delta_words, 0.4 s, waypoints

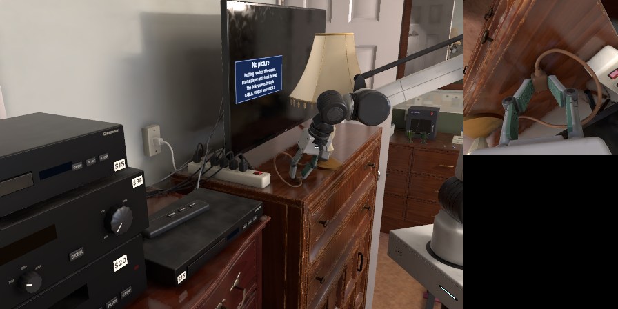R 198 428 1137, -30 90 32, -94 -21 -28, 26. Base. Camera 1693, -1 30 95, 100 2 0

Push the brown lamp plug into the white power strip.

R right 10 down 5 near 8 tipaway 13 ccw 8 tipleft 3 close 1 B500500500
